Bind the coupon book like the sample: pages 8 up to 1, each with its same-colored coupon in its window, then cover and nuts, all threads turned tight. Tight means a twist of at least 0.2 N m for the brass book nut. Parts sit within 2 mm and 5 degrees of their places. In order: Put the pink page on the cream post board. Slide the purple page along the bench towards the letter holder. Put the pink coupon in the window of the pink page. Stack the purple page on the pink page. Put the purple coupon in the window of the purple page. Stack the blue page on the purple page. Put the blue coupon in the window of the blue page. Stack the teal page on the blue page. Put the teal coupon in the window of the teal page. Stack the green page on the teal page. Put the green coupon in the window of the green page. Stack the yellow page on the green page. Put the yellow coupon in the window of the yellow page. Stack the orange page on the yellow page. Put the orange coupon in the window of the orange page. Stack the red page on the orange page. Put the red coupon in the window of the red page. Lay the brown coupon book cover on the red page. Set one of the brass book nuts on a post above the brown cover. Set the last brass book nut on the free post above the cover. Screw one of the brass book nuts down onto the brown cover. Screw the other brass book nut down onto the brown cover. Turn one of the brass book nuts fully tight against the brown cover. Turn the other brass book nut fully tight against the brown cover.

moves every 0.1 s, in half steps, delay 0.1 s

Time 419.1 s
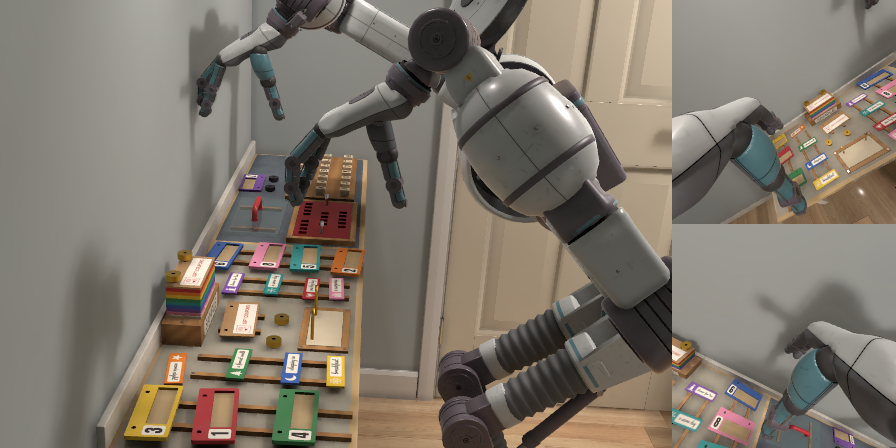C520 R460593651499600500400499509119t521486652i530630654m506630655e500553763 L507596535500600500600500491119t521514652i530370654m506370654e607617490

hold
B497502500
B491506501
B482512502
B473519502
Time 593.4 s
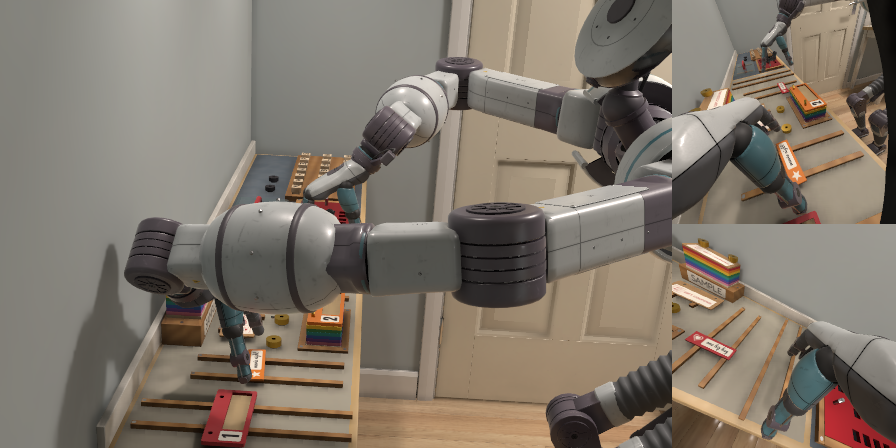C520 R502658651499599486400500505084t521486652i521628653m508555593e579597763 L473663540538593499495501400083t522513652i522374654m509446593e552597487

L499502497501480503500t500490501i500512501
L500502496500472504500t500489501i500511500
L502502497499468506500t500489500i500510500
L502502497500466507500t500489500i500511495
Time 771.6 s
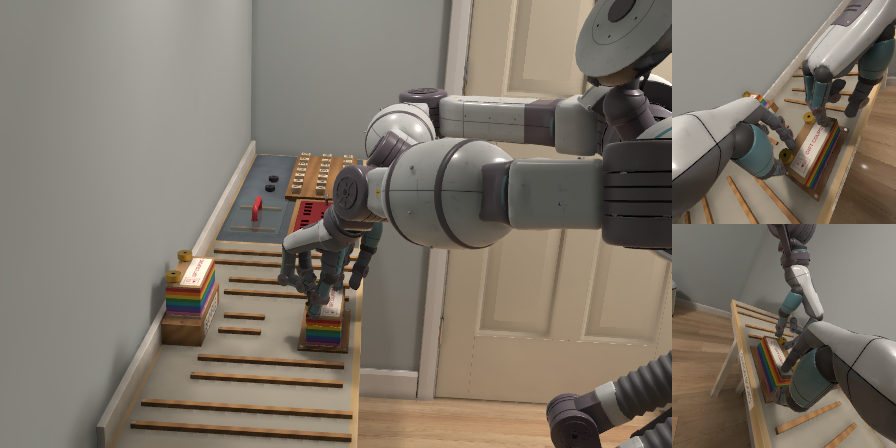C520 R511653592485596476441472425016t522532653i523584655m509554593e557612739 L496653565500600503579502438007t507461653i537424654m508444597e587568462

Lt514505500i487495500
Lt509498499i492502499
Lt505491498i498510498
Lt503487498i501513498
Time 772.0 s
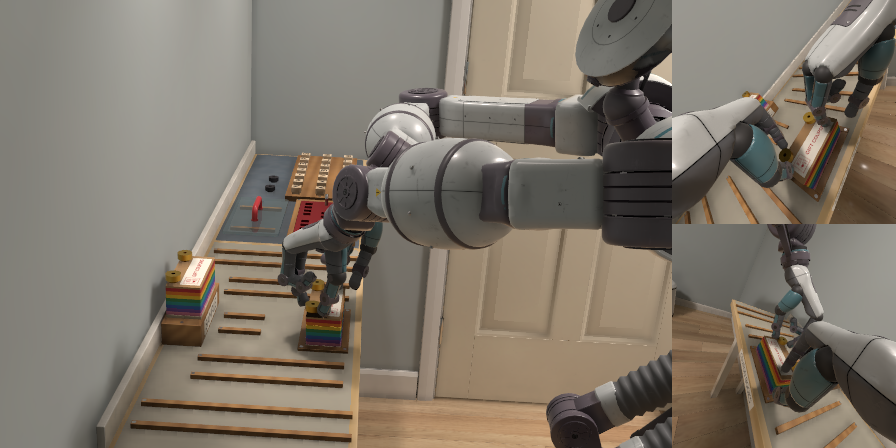C520 R511653592485596476441472425016t522532653i523584655m509554593e557612739 L496653565500600503579502438012t521465652i524420654m508444597e587568462

Lt499488498i501513498
Li502512497
Lt497488497i503512496
Lt497488497i505513496
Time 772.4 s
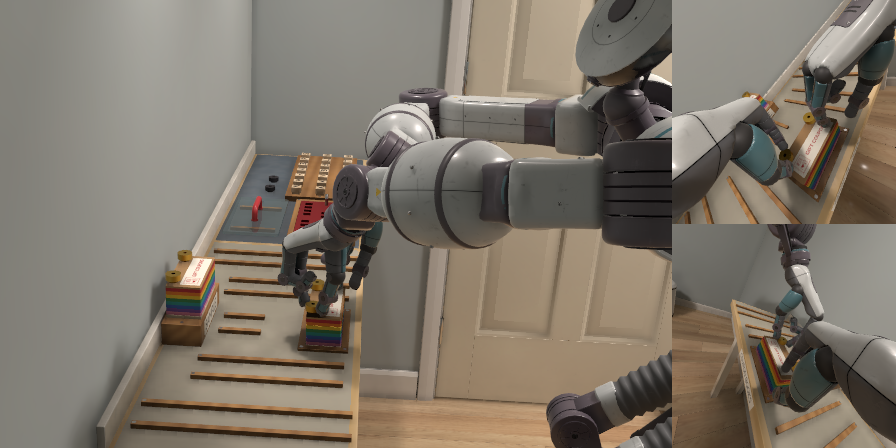C520 R511653592485596476441472425016t522532653i523584655m509554593e557612739 L496653565500600503579502438009t520463653i524423655m508444597e587568462

Lt496486497i506513496
Lt496485498i505514497
Ri500498500 Lt497485498i504515496
Lt499485498i502515496
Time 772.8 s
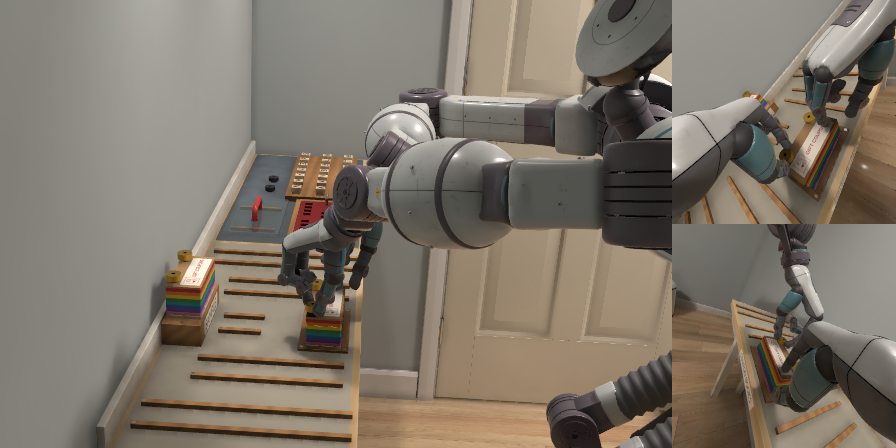C520 R511653592485596476441472425016t522532653i523584655m509554593e557612739 L496653565500600503579502438005t512460653i532425655m508444597e587568462

Lt501485498
Ri500497500 Lt496497500i503503500
Lt495500500i504500500
Lt496502500i505499500
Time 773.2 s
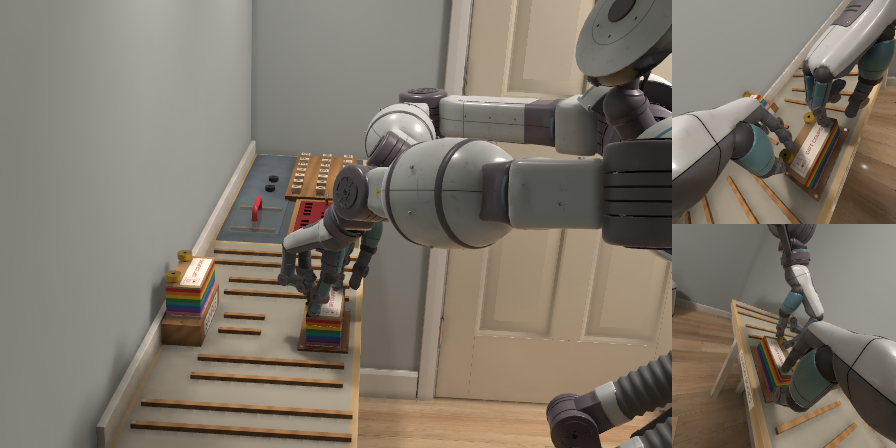C520 R511653592485596476441472425016t522532653i523584655m509554593e557612739 L496653565500600503579502438000t505456653i539429655m508444597e587568462

Lt500505500i500496500
Lt507509500i493492500
Lt514510500i486491500
Lt516508500i486493500
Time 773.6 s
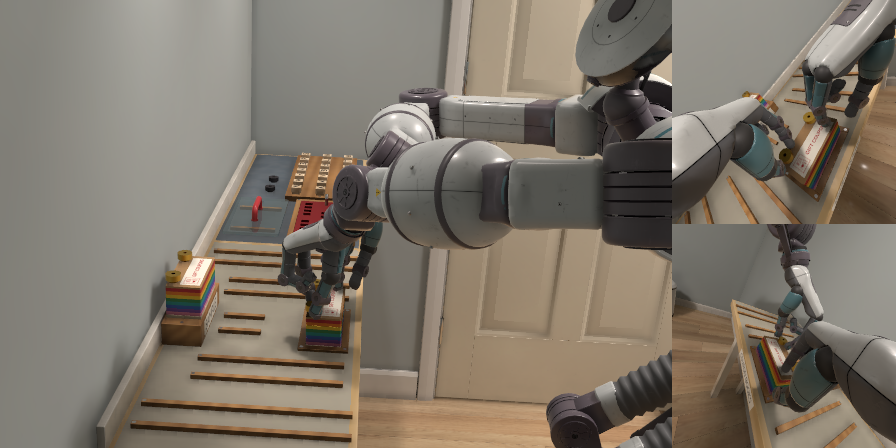C520 R511653592485596475441472425016t522532653i523584655m509554593e557612739 L496653565500600503579502438007t508462653i536423655m508444597e587568462

Ri500498500 Lt511502499i490499499
Lt506494499i496507499
Lt503487498i500512498
Lt499487498i501513498
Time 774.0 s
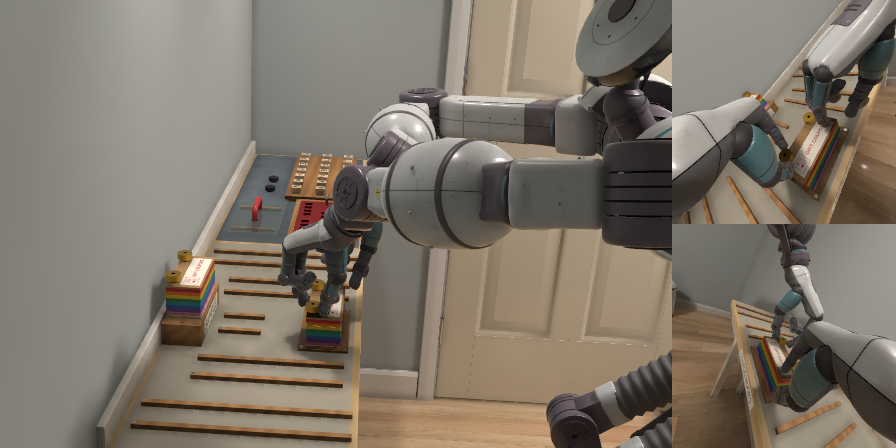C520 R512653592485596475441472425016t522532653i523584655m509554593e557612739 L496653565500600503579502438010t521463652i524422654m508444597e587568462

Li502512497
Lt498489497
Lt497488497i504512496
Ri500498499 Lt496487497i505512496
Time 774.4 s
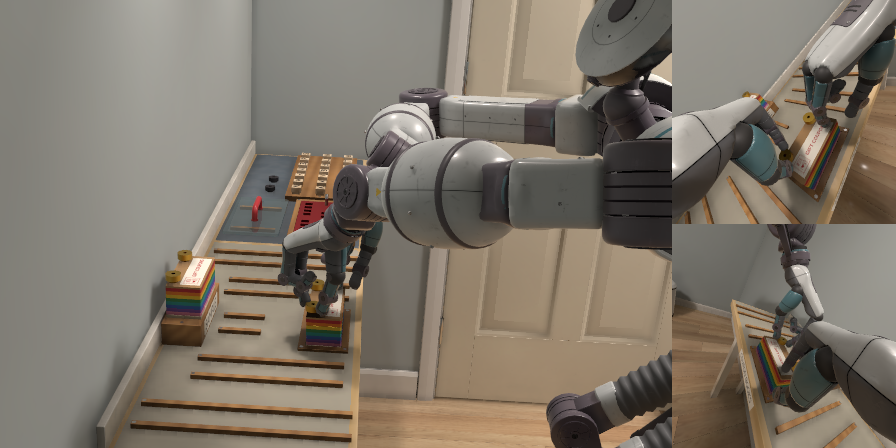C520 R511653592485596475441472425016t522532653i523584655m509554593e557612739 L496653565500600503579502438008t519462653i525423655m508444597e587568462

Lt496486498i506513497
Lt497485498i505514497
Lt498484498i503514497
Ri500497500 Lt500485498i501514496
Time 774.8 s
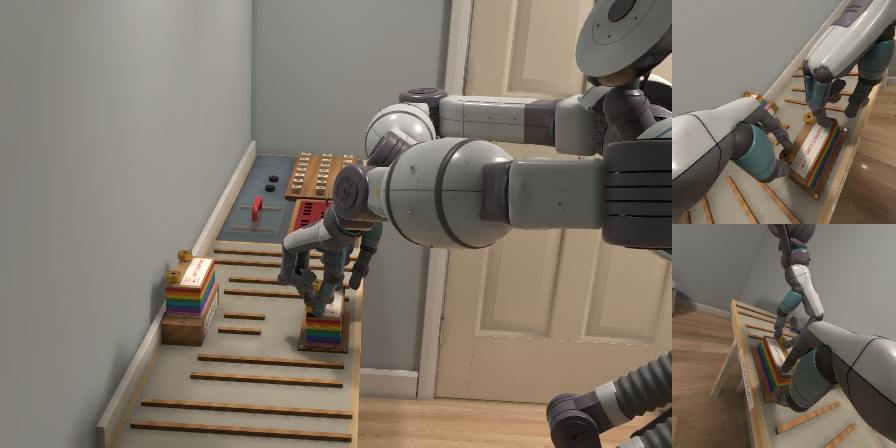C520 R511653592485596476441472425016t522532653i523584655m509554593e557612739 L496653565500600503579502438004t511459653i534426655m508444597e587568462

Lt496496500i503504499
Lt496499500i504501500
Lt495501500i505499500
Lt498503500i502497500
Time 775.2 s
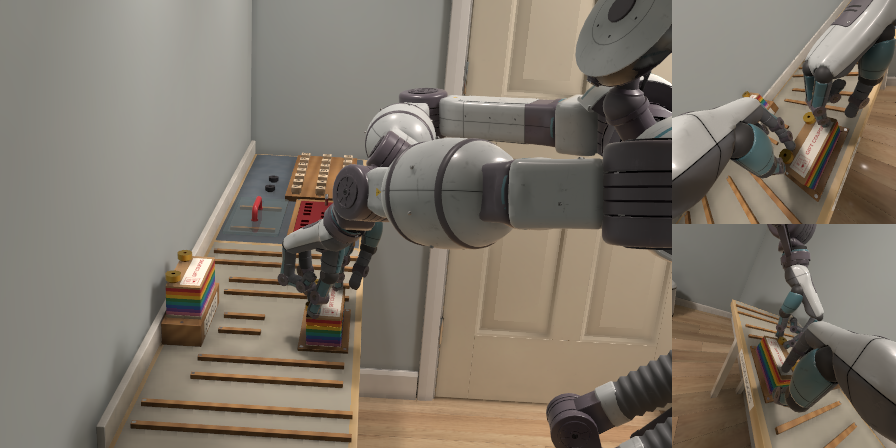C520 R511653592485596476441472425016t522532653i523584655m509554593e557612739 L496653565500600503579502438000t505456653i539429655m508444597e587568462

Lt504507500i496493500
Lt512509500i489491500
Lt516509500i485492500
Lt513505499i488497499
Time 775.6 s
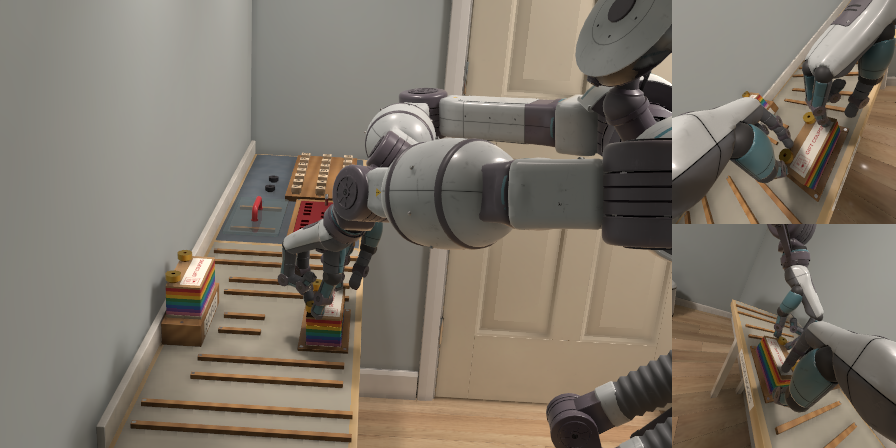C520 R511653592485596475441472425016t522532653i523584655m509554593e557612739 L496653565500600503579502438012t514465653i531420655m508444597e587568462

Lt508497499i493504499
Lt504490498i498511498
Lt502486498i500513498
Lt499488498i502512497
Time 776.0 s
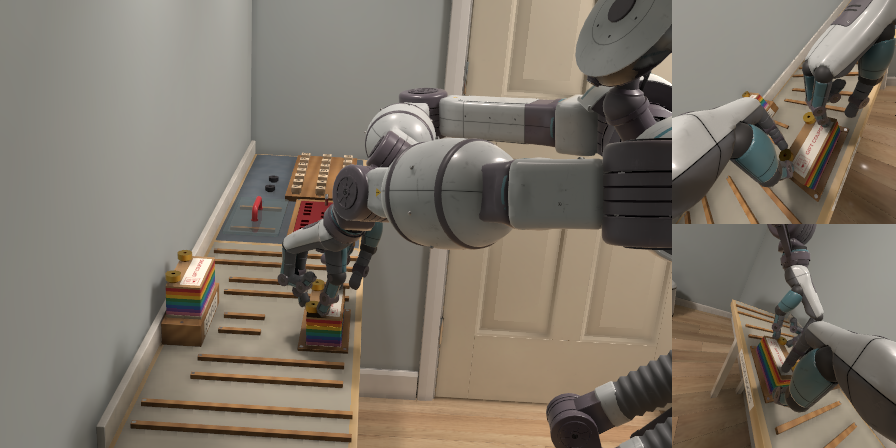C520 R511653592485596475441472425016t522532653i523584655m509554593e557612739 L496653565500600503579502438009t521463652i524423654m508444597e587568462

Lt498489498i503511497
Lt497488497i504512496
Lt496487497i505512496
Lt496486497i505513496
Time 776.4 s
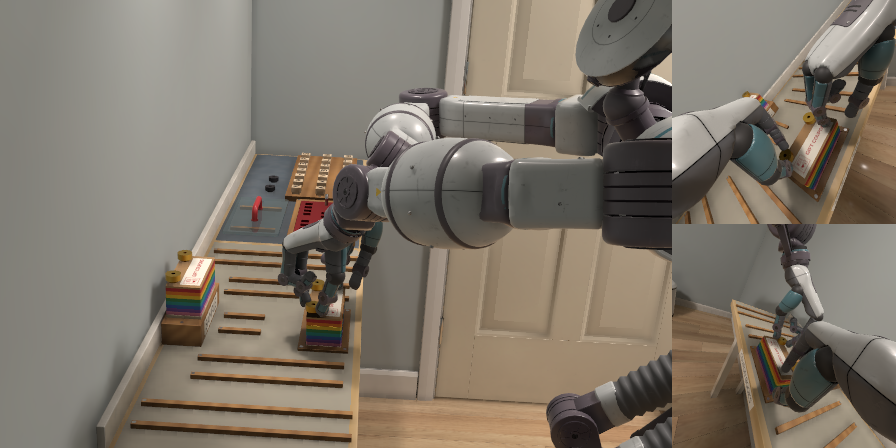C520 R511653592485596475441472425016t522532653i523584655m509554593e557612739 L496653565500600503579502438008t519462653i526424654m508444597e587568462

Lt496485498i505513497
Lt498484498i504514497
Lt499484498i502514497
Ri500498499 Li500514496
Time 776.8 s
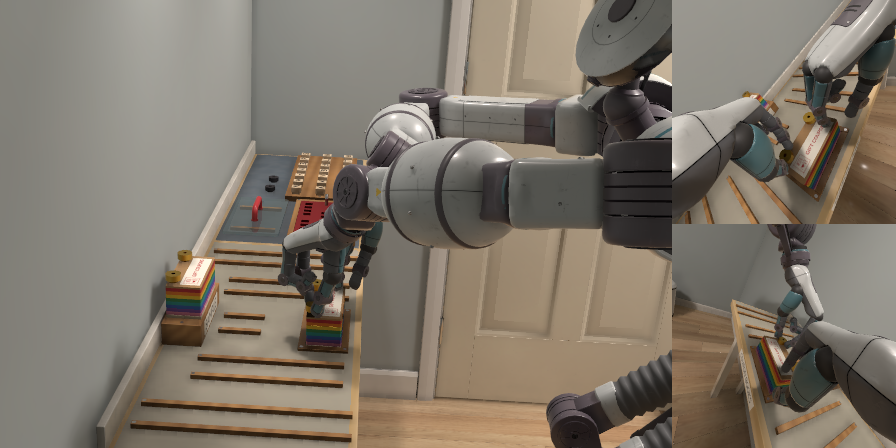C520 R511653592485596476441472425016t522532653i523584655m509554593e557612739 L496653565500600503579502438002t510458653i535427655m508444597e587568462

Lt503491499i499509497
Lt500497500i502503499
Lt496501500i504499500
Ri500497500 Lt496503500i503497500
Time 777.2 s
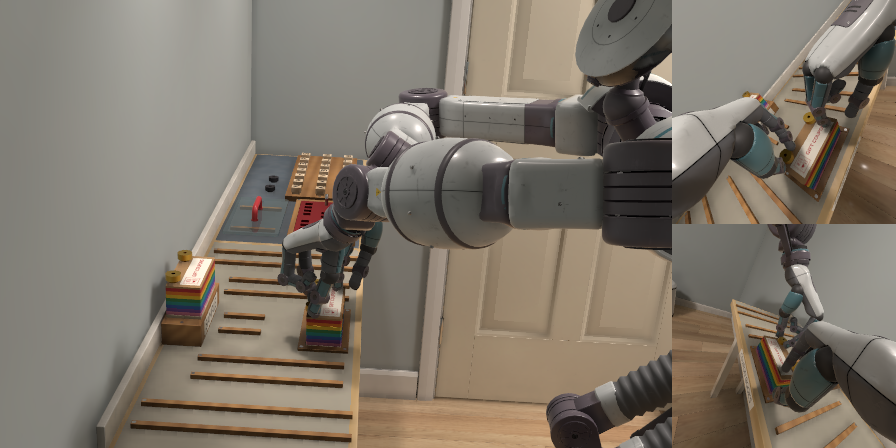C520 R511653592485596476441472425016t522532653i523584654m509554593e557612739 L496653565500600503579502438000t506456653i539430654m508444597e587568462

Lt502507500i498493500
Lt510510500i491491500
Lt515509500i485491500
Lt499500500i501500500
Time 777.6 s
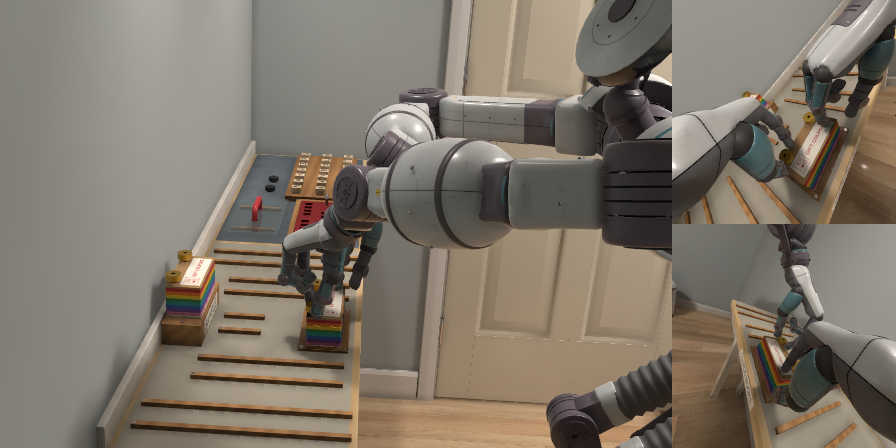C520 R511653592485596476441472425016t522532653i523584655m509554593e557612739 L496653565500600503579502438010t510463653i535422654m508444597e587568462

Lt501499501i499499501m500500498
Lt506501500i493498500m501501496
hold
Lt507503499
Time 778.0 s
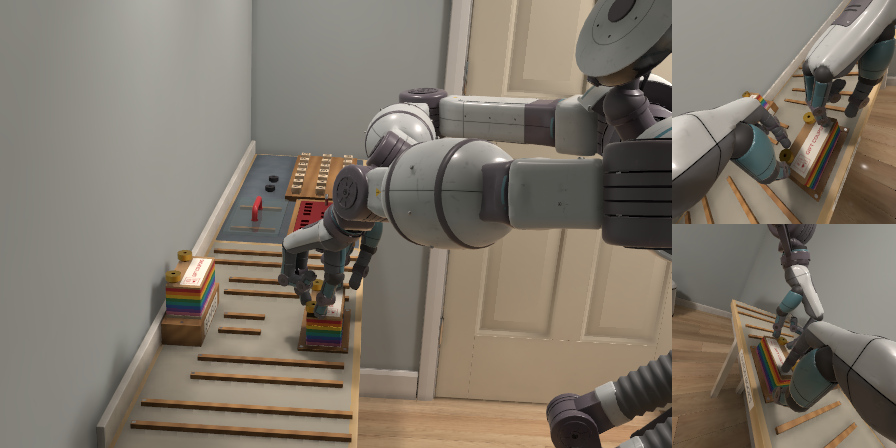C520 R511653592485596476441472425016t522532653i523584655m509554593e557612739 L496653564500600503579502438015t515467653i525418655m509445594e587568462

Lt508501500
L500500500t508499500
hold
L498502499t501499500
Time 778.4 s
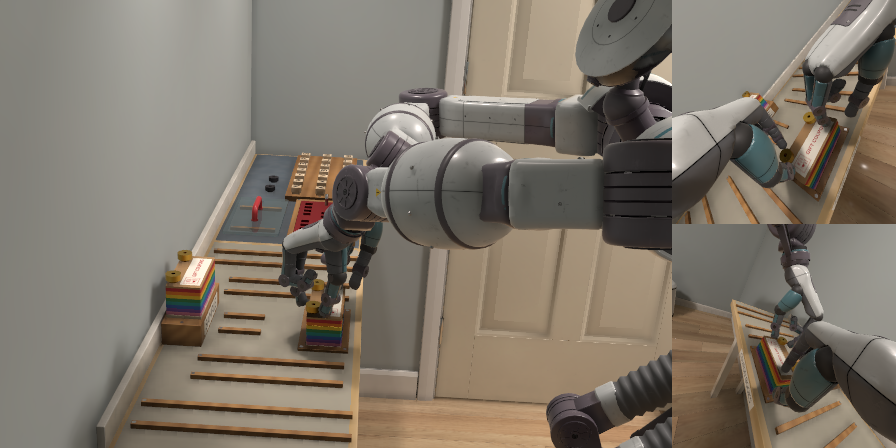C520 R511653592485596475441472425016t522532653i523584655m509554593e557612739 L496653564500600503579502438016t522468653i523418655m509445593e587568462

Lt499500500
Lt498501500i499498500
L499500502i500498500
L499502502
L499502502
hold
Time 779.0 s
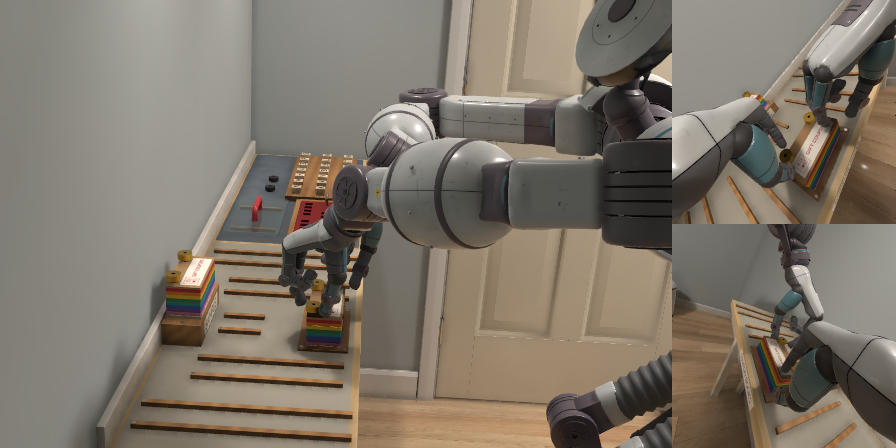C520 R511653592485596476441472425016t522532653i523584655m509554593e557612739 L496653565500600503579502438017t521468653i523416655m509445593e587568462

hold
L500502500500496500500
L498502499500486500500
L498502499498474499500
Ri500498500 L498502499498460499500
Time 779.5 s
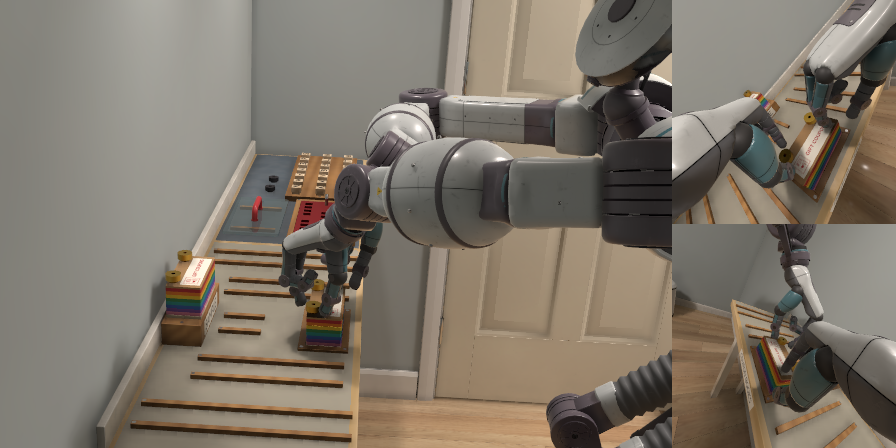C520 R511653592485596476441472425016t522532653i523584655m509554593e557612739 L496653565500600503581502442017t521468653i523416655m509445593e587568462

L498502499499446497500e486490513
L497502501499436497500
L497504501499432497500
L498502499499430497500
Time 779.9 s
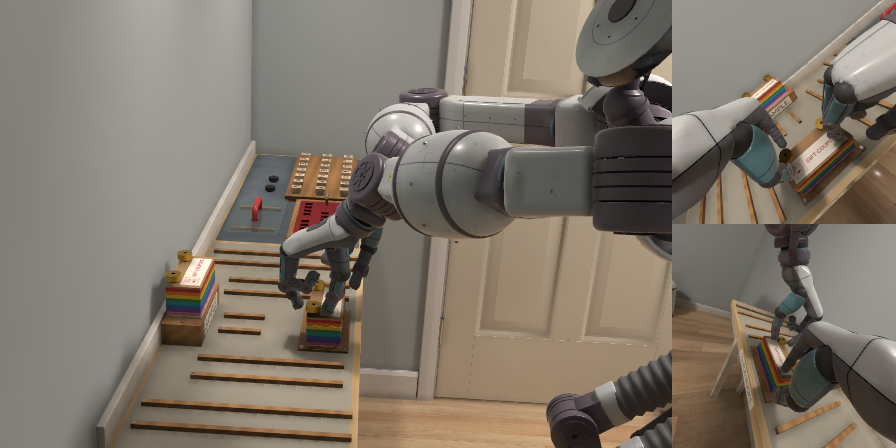C520 R512653592485596476441472425016t522532653i523584655m509554593e557612739 L496653565502600503597499476017t521468653i523416655m509445593e584565465

L498502499499430497500e453482542
L498502499499432497500
L498504499499438497500
L498502499499450497500
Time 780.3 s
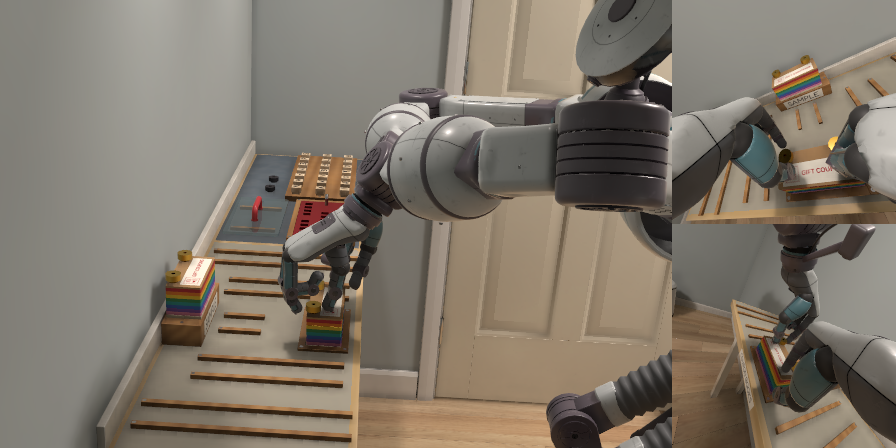C520 R511653592485596476441472425016t522532653i523584655m509554593e557612739 L496654564502600506596496527017t521468653i523416655m509445593e575561472

L498502499499462497500
L498502499499474497500
L498502499498484499500
L498502499498492499500
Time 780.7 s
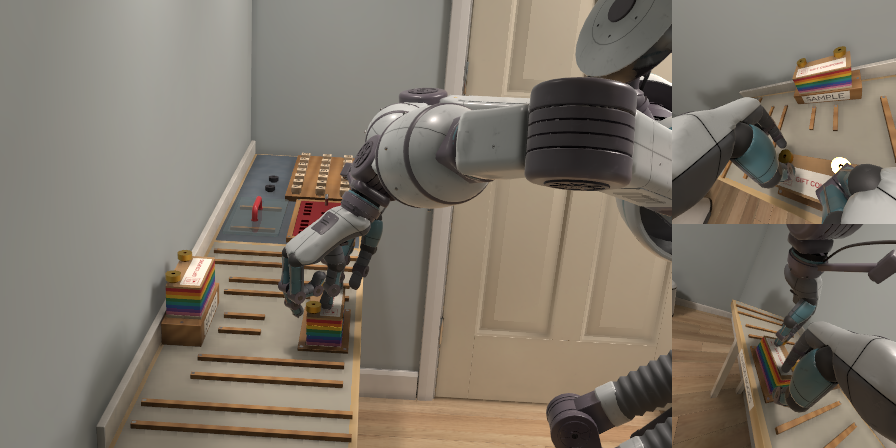C520 R511653592485596476441472425016t522532653i523584655m509554593e557612739 L496654564502600507583495556017t521468653i523416655m509445593e568557480

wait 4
Lt501499500
hold
L497504501
hold
hold
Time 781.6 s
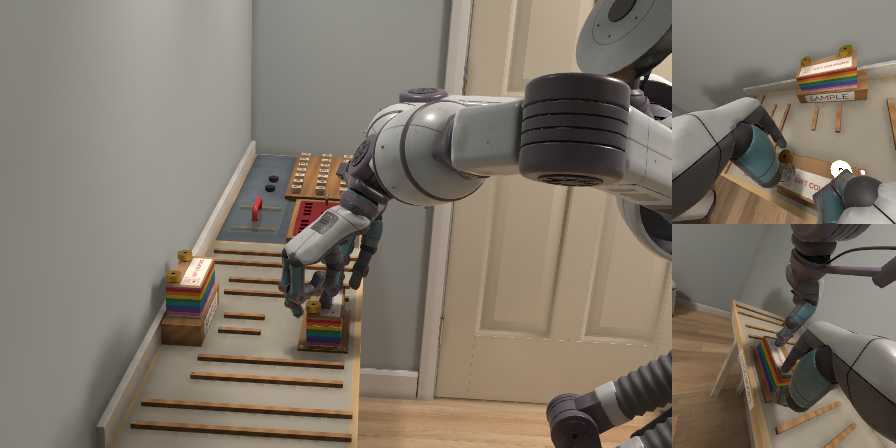C520 R512653592485596476441472425016t522532653i523584655m509554593e557612739 L496654564502600506582495557017t521468653i523416655m509445593e568557481

L500504500
L502504501t501498500i500501500
Lt500496500i500504500
Lt500496500
L497504501498500499500t500496500i500504500
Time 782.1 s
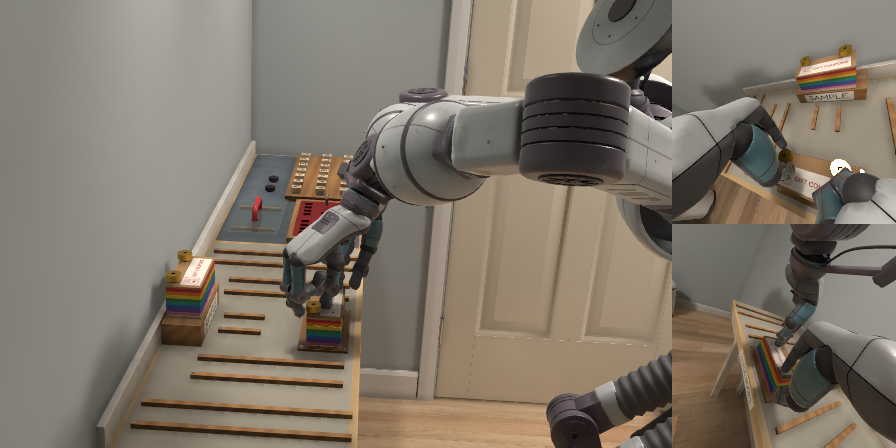C520 R512653592485596476441472425016t522532653i523584655m509554593e557612739 L496654565502600506582495557014t521466653i523418655m509445593e568557481

Lt500496500i500504500
L498504499t500495500i500504500
Lt501495500i501504500
Lt500498500i500501500
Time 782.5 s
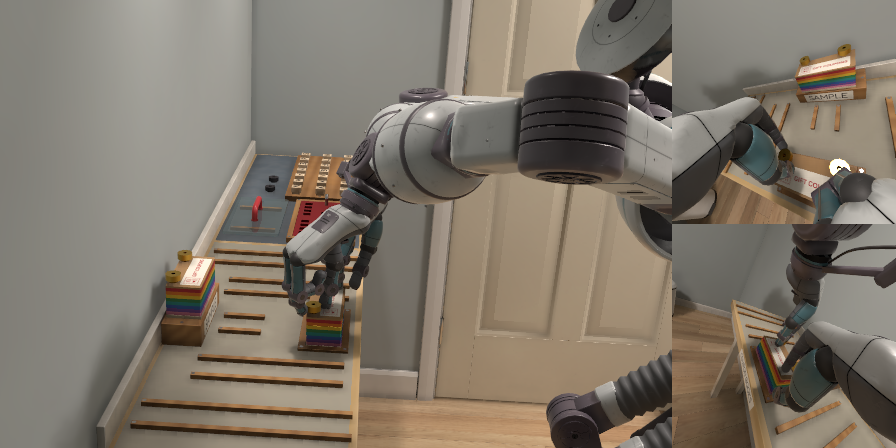C520 R512653592485596476441472425016t522532653i523584655m509554593e557612739 L496654565503600506582494557010t521464654i523422655m509445593e567556481

Ri500497500 Lt501489497i501510497m500500498
Lt502478493i503520493m500501496
Lt503471490i505527490
L498504499500502500500m500500496
L497504498500512500500t503472490m500500496
L496504500501522503500m500500496
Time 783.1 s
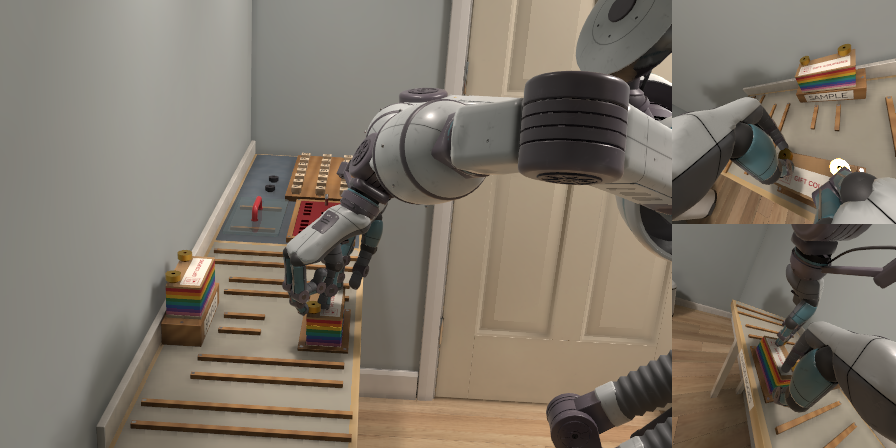C520 R512653592485596475441472425016t522532653i523584655m509554593e557612739 L496654565503600506582494557007t521462653i525424655m509446589e568557481

L497502501501528503500m500500496
Ri500497499 L498504499500528500500
L497504501500528500500i503526490m500500496e519516476
L497504501500528500500
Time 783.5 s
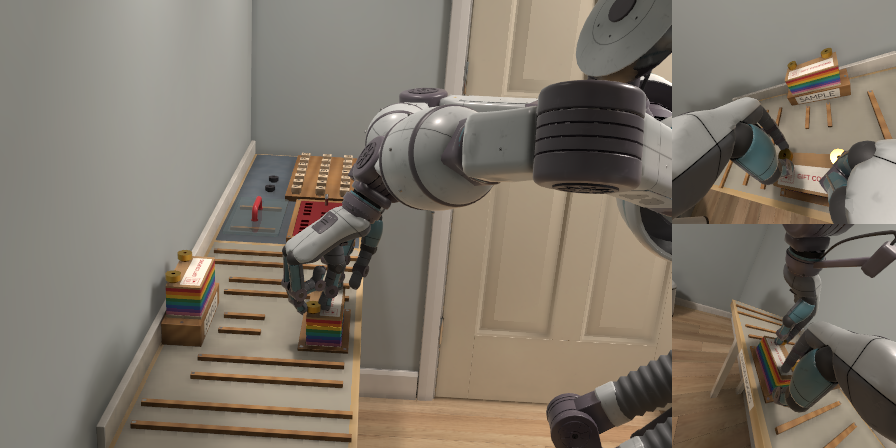C520 R512653592485596476441472425016t522532653i523584655m509554593e557612739 L496654565503600505592495539007t521462653i525424655m509446584e572559475

L497504498500530500500t504472490m500500496
L498504499500530500500
Ri500498499 L498504499500528500500
L497504501500528500500m500498498
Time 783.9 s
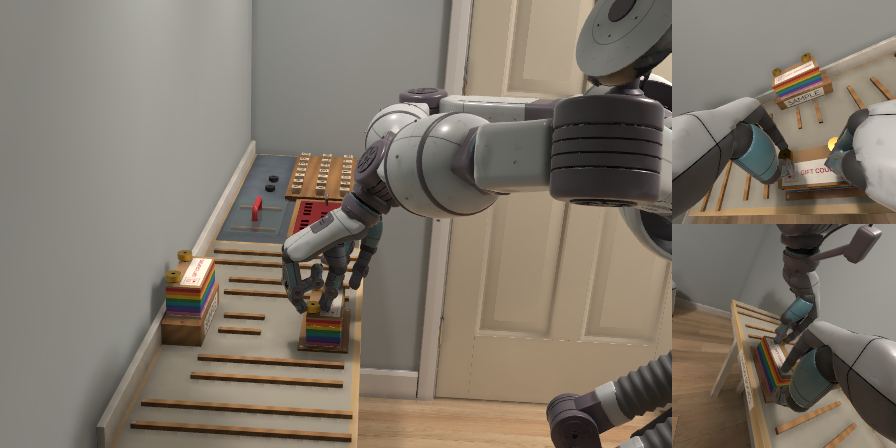C520 R511653592485596475441472425016t522532653i523584655m509554593e557612739 L496654565504600504598495521007t522462653i524424655m509446580e575561472

L497504501501528498500
L498504499501526498500
L498502499500516500500
Ri500497500
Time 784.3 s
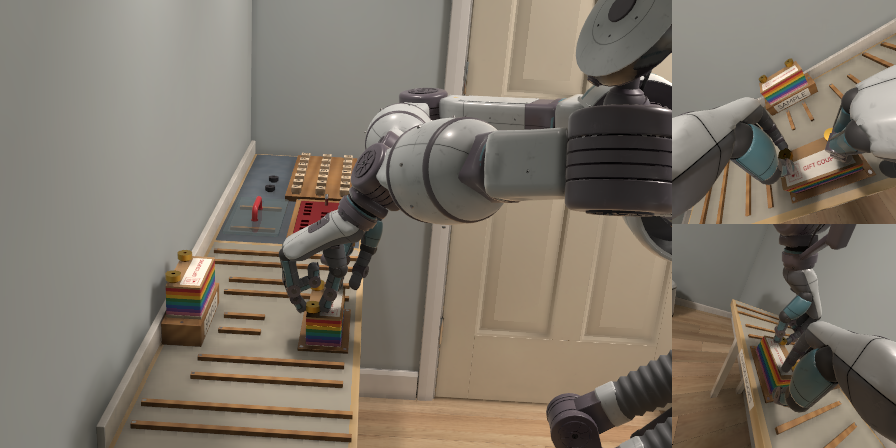C520 R511653592485596476441472425016t522532653i523584654m509554593e557612739 L496654565505600503600495500008t522462653i524424655m509444578e579562469

L498504499500502500500
hold
L498504499500502500500
L499504502500512500500
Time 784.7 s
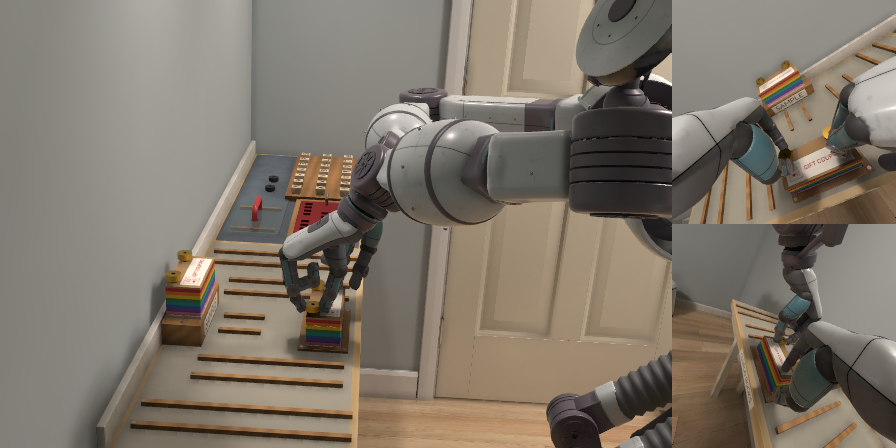C520 R512653592485596476441472425017t522532653i523584655m509554593e557612739 L496654565505600503600495498008t522462653i524424655m509444578e579562469

L499504502500522500500
L499504502501528498500e513512486
Ri500497500 L498504499501530498500
L498504499500528500500
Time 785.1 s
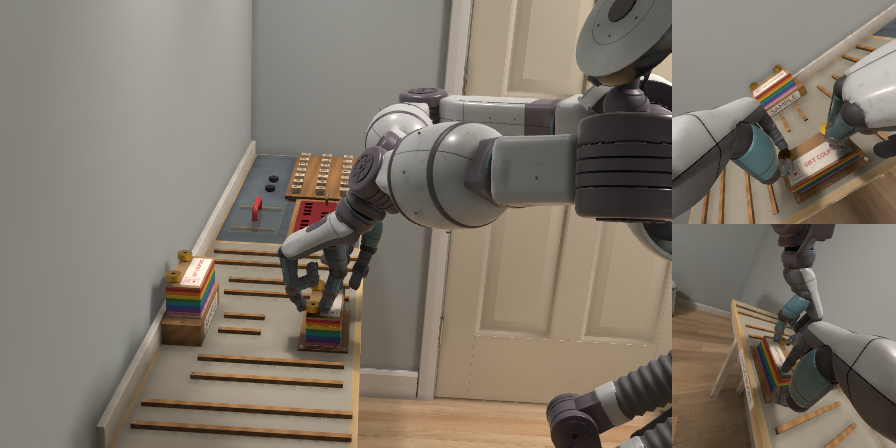C520 R511653592485596476441472425016t522532653i523584655m509554593e557612739 L496654565506600503598495482008t521462653i524424655m509444578e582564466

L499504502500528500500
L499504502500528500500
L499504502501528498500
L499504502501530498500
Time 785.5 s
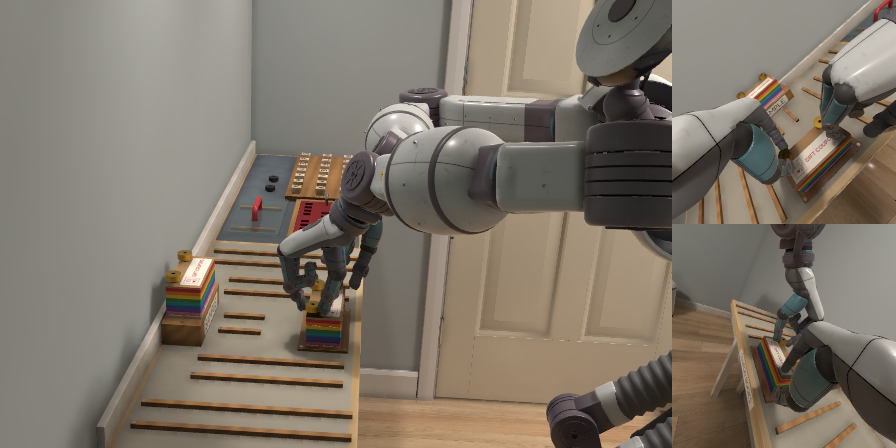C520 R511653592485596476441472425016t522532653i523584655m509554593e557612739 L496654565506600501593495465008t521462653i524424655m509444578e583565465

L499504502500528500500
L500504500500516500500
hold
hold
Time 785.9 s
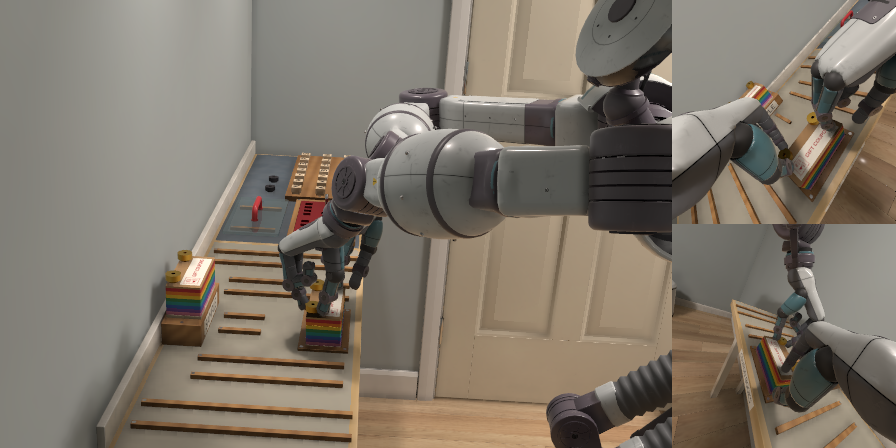C520 R511653592485596476441472425016t522532653i523584655m509554593e557612739 L496654565506600500586495449008t521461653i524424655m509444578e584566464

Lt502479494i503520493
Lt501493498i501507498
Lt500501500i500499500
hold
Lt500501500
hold
L500504500500488500500t501502500i500499500
L500504500500472500500t500506500i499495500m500500502e496500502
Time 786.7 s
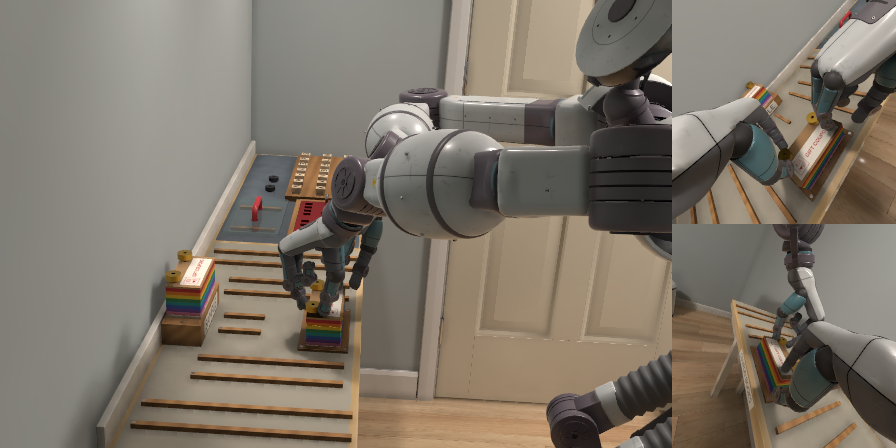C520 R511653592485596476441472425016t522532653i523584655m509554593e557612739 L496654565506600500586495449011t521463653i523421655m509444578e584566464

L500504500500454500500t501506500i499494500m500502508
L498504499500440500500t501506500m500502509
L500504500499430502500i500498500m500502509
L500502500499424502500m500502505e462484533
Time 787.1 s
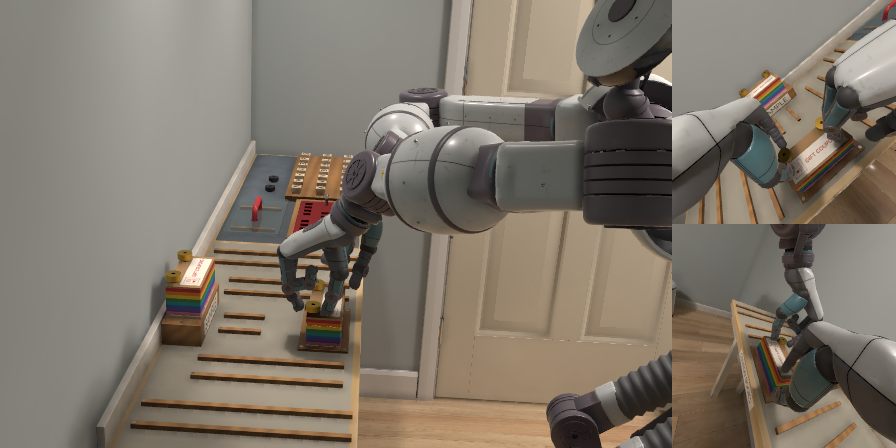C520 R511653592485596476441472425016t522532653i523583655m509554593e557612739 L496654565506600503597494477017t520468653i523416655m509446585e582564466

L500502500499424502500i500501500m500501504
L499504497499426502500t501499501m499500503
L498502499497438501500
L500504500498452499500t501497501m500499502
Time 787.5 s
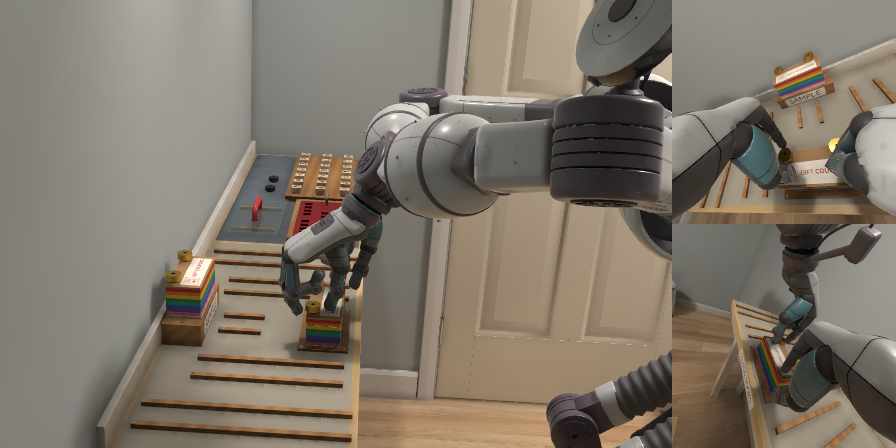C520 R511653592485596476441472425016t522532653i523584655m509554593e557612739 L496654565504600506595495532019t521471653i523416655m509447591e574560474

L500504500498466499500t501497500m500499501
L500504500497478501500m500499501
hold
hold
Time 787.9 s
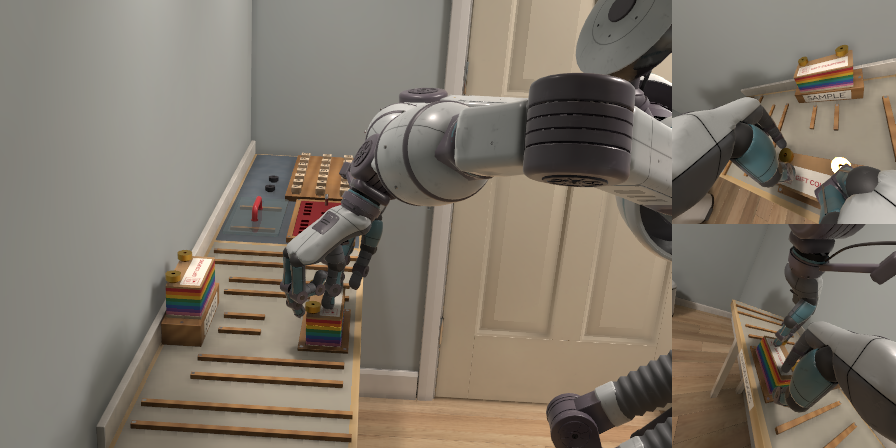C520 R511653592485596476441472425016t522532653i523584655m509554593e557612739 L496654565502600507583494556017t520469654i523416655m509446592e568557480

Lt502498500
hold
Lt503498499
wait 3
L497504501500498500500
Ri500498499 Lt499500500i500503500
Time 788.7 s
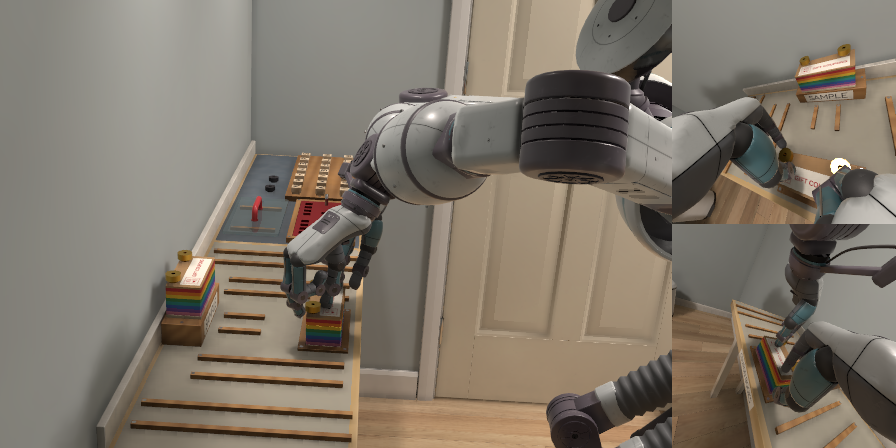C520 R511653592485596476441472425016t522532653i523584655m509554593e557612739 L496654565502600506582495557016t523467653i523416655m508446593e568556481

L496502502t499497501i501506500
hold
Li501506500
Ri500498500 L498504499t500494500i500501500
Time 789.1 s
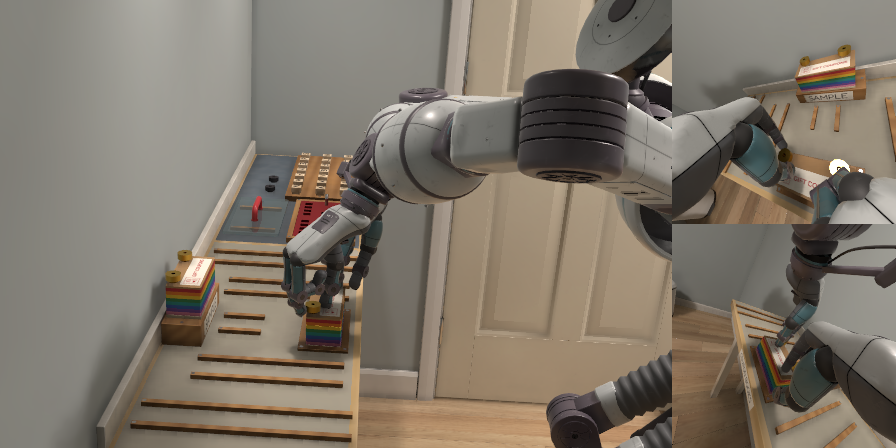C520 R511653592485596476441472425016t522532653i523584654m509554593e557612739 L496654565502600506582495557012t521466654i524421655m508446593e567556481

Lt500493499
Lt500492499
Li501507498
Lt502483495i503518495m500500497
Ri500497500 Lt503474491i505528490m500501496
Lt503470489i505529489
L498504499500502500500m500500496
